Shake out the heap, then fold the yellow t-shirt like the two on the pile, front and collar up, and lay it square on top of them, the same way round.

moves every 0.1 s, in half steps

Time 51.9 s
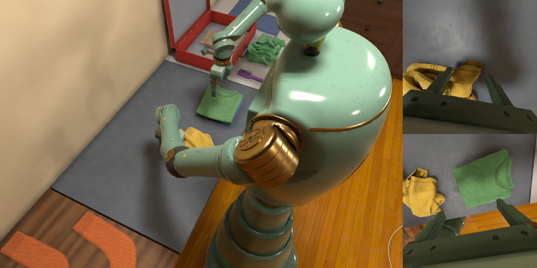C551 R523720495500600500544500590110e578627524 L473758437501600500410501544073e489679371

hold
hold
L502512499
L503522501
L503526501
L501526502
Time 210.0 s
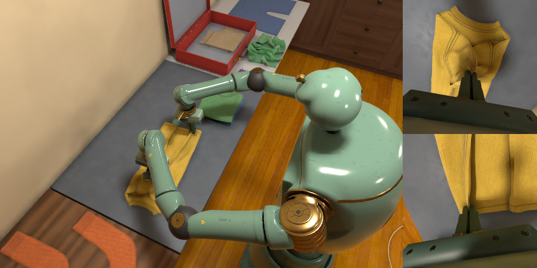C551 R495761466514599495407515533002e558697479 L456752404491600503406490533002e491703337

R494506500499500498500 L483522506
R496508501499500498500 L485522505
R496508501 L487522505
R496508501499500498500 L489524504
R496508501499500498500 L491524503
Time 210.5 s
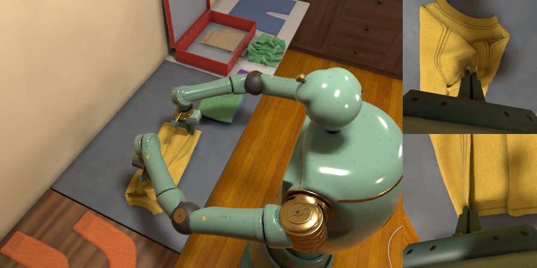C551 R493764467516599495407517533002e556698476 L452759406491599503406490533002e493705341

R498508501 L491522503
R500506500 L494512500
hold
L502498499
hold
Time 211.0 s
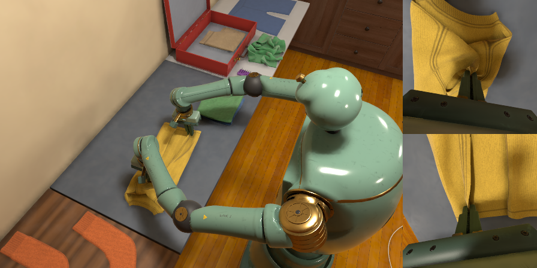C551 R493765467516599495407517532002e555698474 L451762406490599503406490533002e494706342

hold
L500500500
R498498501501500502510 L498500501501500502510
R494498502502500506508 L496498501501500504508
R492496503503500509514 L492498503502500506512
R492496503503500509500 L491496503502500506500
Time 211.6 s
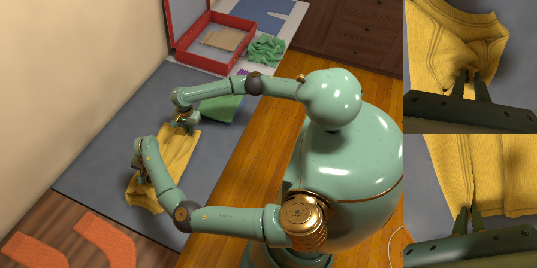C551 R491765467511599496406512533010e556698476 L449762407487599504406487533020e494706342

R490496502502500510519 L491496503502500506511
R490498502502500512500 L491496503502500506500
R489498504504500511500 L489496504503500508500
R487496505504500511500 L485496505503500508500
R485494505504500511500 L482496504503500509500
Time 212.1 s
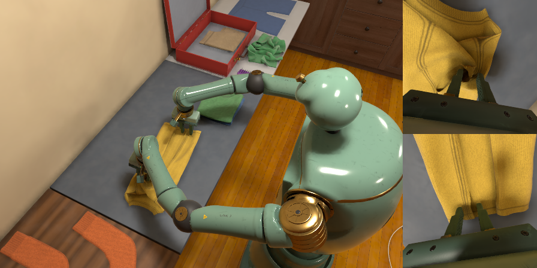C551 R488764468502600499405502533029e558698478 L446761408482598506407481532030e494706343

R483496506504500511500 L482494504503500509500
R483496506504500511500 L482494504503500509500
R485496505504500511500 L481494505503500509500
R487494505502500512500 L482492502503500509500
R488494502502500512500 L487492500503500509500
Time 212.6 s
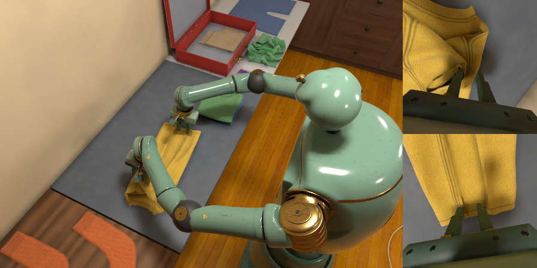C551 R484763470492600503406491533029e559699479 L441760409474596509409472532030e493705342

R491490499504500511503e506492511 L489490498503500509503
R495488498501500508500 L492488495
R494480496498500507500 L491482493503502503504
R495476493498500507500 L492478490506502504500
R494468489500500506504 L491472488506500504500
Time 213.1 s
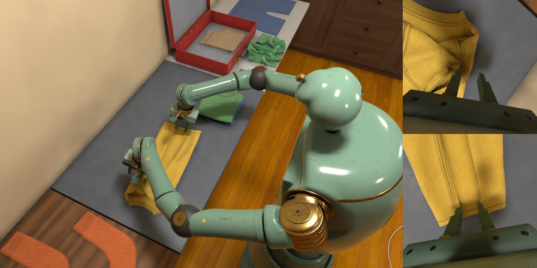C551 R482759469484599503407484533036e561697482 L438756407469594513411466531034e492705339

R493462488500500506500 L490470484505500502500
R493456488498500507500 L490466484505500502505
R495454487498500505500 L489464483503500503500
R496462489499500504500 L493470486503500503500
R497480492
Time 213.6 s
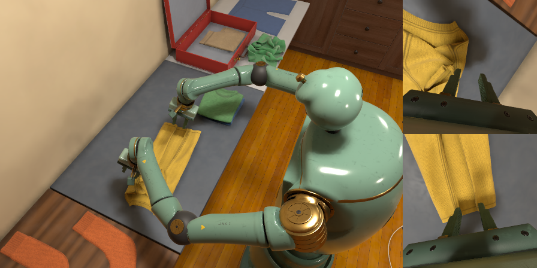C551 R480749466479598503408479533036e561693484 L436748404466593517412463530039e490703333

R499496498500498500503
hold
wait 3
R502498499
L502498499
R503498497 L502498495
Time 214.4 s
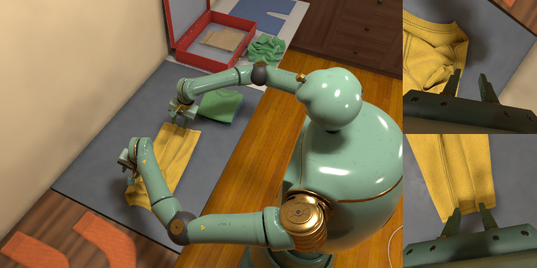C551 R480749466479598502407480532039e561692484 L436748404467593517412463530039e490703332

R502498493 L504498492 B502500498
R503500490 L506498487 B504500497
R502500489 L507500485500498500500 B505500496
R505500483500498500500 L509500479 B506499495
R507498478500496500500 L512498476500496500500 B507499493
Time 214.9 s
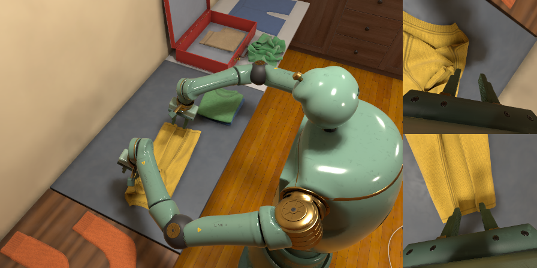C551 R480749466479598503408480532039e560693485 L436748403466593517412463530039e488704330

R508498476498496501500 L513498474 B509499492
R507500474498496501500 L514500469500496500500 B511499491
R506500472500496500500 L514500464499496498500 B511499491
R509498468500496500500 L519500462499496498500 B512499490
R512496465500496500500 L519498458500496500500 B513499489
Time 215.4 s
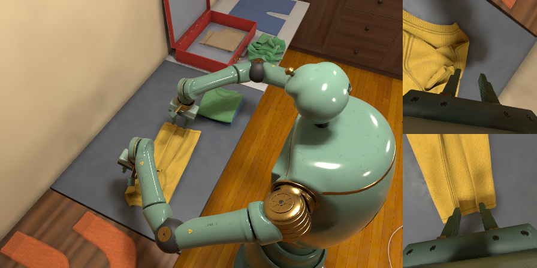C551 R480748466479598502408479532039e559693489 L436748403466593517412463530039e482705328

R511500463500496500500 L521500457500496500500 B514499488
R510500461500494500500 L522500454500494500500 B515499487
R511500460500494500500 L520500452499494498500 B516499486
R512498459500494500500 L524500450499494498500 B517499486
R512498459499494498500 L525500449 B517499486
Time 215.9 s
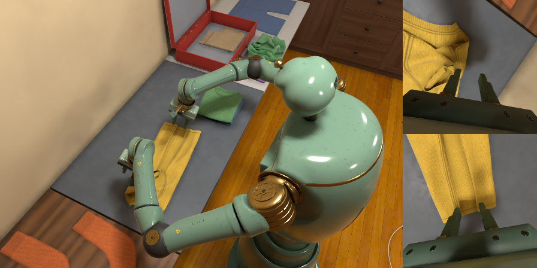C551 R480749465479598502408479532039e557693495 L436748403466593517412463530039e474705325

R511498457499494498500 L524500449500494500500 B517499486
R512500456500494500500 L524500448500494500500 B517499486
R512500456500494500500 L523498448499494498500 B517498485
R511500456500494500500 L524500447499494498500 B517498485
R512498458500494500500 L523500449499494498500 B517499486
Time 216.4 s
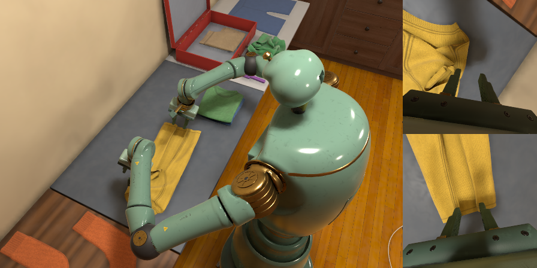C551 R480749466479598502408480532039e554694500 L436748403466593517412463530039e467703323

R513498457500494500500 L524500448500494500500 B517499486
R512500459500496500500 L523500451500496500500 B516499487
R513500463500496500500 L522498453500496500500 B515499487
R509498464500494500500 L521500457499494498500 B514499488
R509498464500494500500 L519498458 B514499488
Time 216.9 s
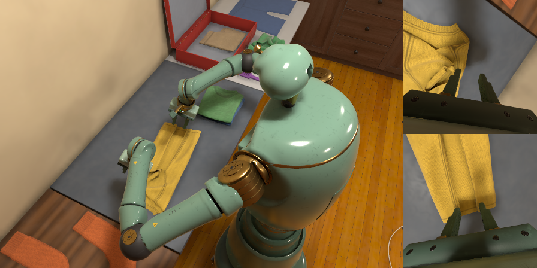C551 R480748465479598503408479532039e551694505 L436748403467593517412463530039e461699322

R510498466499496498500 L518500461499496498500 B513499489
R508500471499496498500 L516500464500496500500 B512499490
R508498471500496500500 L516498466498496501500 B511499491
R508500476500496500500 L514498470 B510499492
R506500480 L512500475500496500500 B508499493
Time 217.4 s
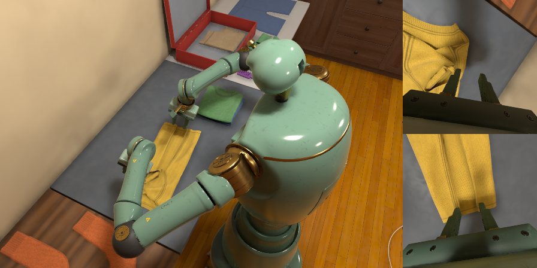C551 R480749466480598502407480532039e548694508 L436748403466593516412463530039e456695322

R505498482500498500500 L510500479 B507500494
R504498485 L509498482 B506500495
R502498489500498500500 L505498487 B504500496
R503500493 L504498492499498498500
B501500499
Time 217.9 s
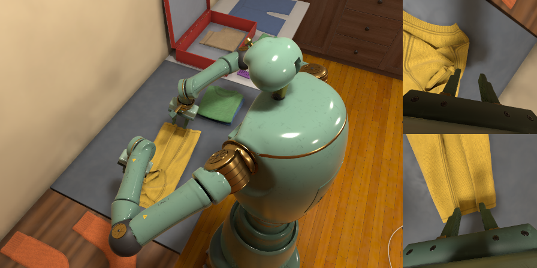C551 R480749465480598502407480532039e547694509 L436748403467593516412463530039e455693322

L502500499500500500500
L500500500
hold
R502498499
hold
hold
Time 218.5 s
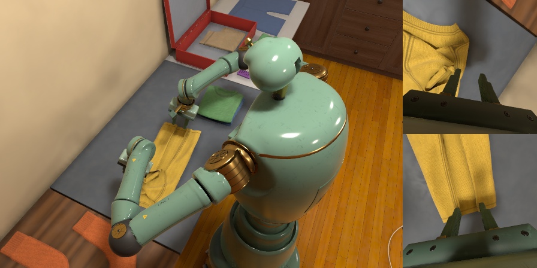C551 R480749466480598502408480532039e547694510 L436748403467593516412463530039e455693322

R506500501497508499500 L513500498497514499500
R508500502497518499500 L527500496492530498497
R509502503497522499500 L533500495490538500500
R509502503497520499503 L530500494490536500500
R509502503496520498500 L528500495489536498500
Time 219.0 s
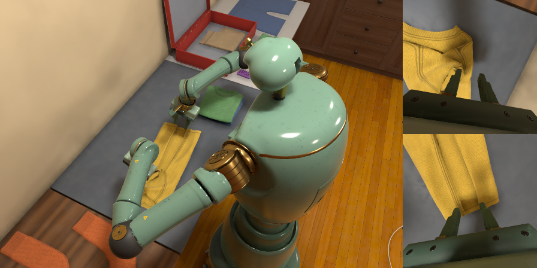C551 R482749466480598503413481545042e548693510 L442748402471594518422466552036e455692320

R509500503496520498500 L527500496491536497500
R509500503494522499500 L527502496491536497500
R509500503496522501500 L525502495490536500500
R509502503497520499500 L525502497490538500500
R508502502496520498503 L522502497492536498497
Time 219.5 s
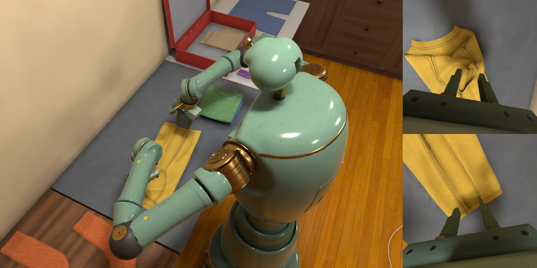C551 R484750467482598503423484562042e549692512 L448748401479596517444473579036e456692320

R510502500496520498500 L521504495491536497500
R511502502497522499504 L521504495489536498500
R509502503497522499500 L521504498490536500500
R509500503494520499505 L519504499492536498500
R508500502494520499500 L518504498491536497500
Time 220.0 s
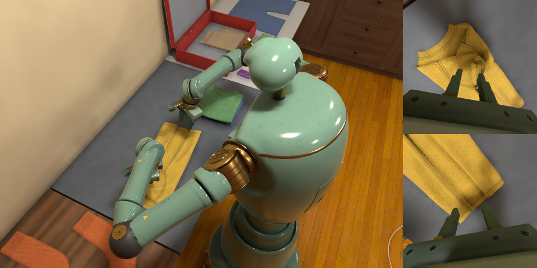C551 R486750468483599503436487576047e550691513 L453750401486598515473482594033e455692321

R508502502497520499500 L515504497489536498497
R509502503497520499500 L515504497490536500500
R509502503496520498500 L513506498490536500500
R509500503496520498503 L513506498492536498500
R509502503496522498500 L509506499492536498500
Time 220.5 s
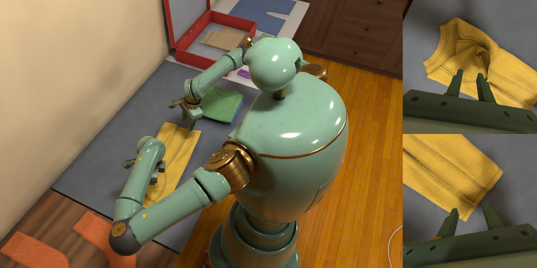C551 R488751468485599502452490587050e552691514 L457751400491599510506491599030e454694323

R509502503497522499500 L509506499490536500500
R509500503496520501500 L509506499490536500500
R509500503494520499500 L507508500489536498500
R510500500496520498500 L504508499491534497497
R508502502497520499503 L504512499493532497500
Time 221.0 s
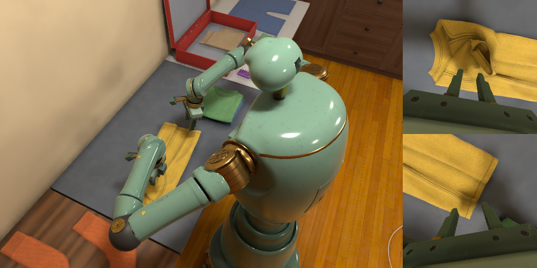C551 R491751469486599502470494595050e553690515 L459753400495600503538499592028e453697327

R508502502497520499500 L503518498496528498500
R511502502496522498500 L503526498498526497500
R509502503496522498500 L503528501498526497500
R509502503496520501500 L503524501498526497500
R509500503496520501503 L501518502498524497500
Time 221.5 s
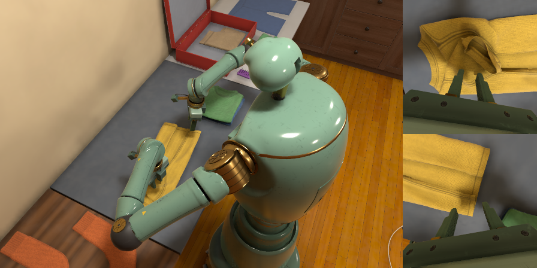C551 R493752470487599501489497599053e555689516 L460760400499600500560500580027e454700328

R511500502496520498500 L499512503499516498500
R508502502496520498500 L497506507
R508502502497520499500 L493502512
R509502503497522499500 L491500518
R509500503494522499500 L489500522
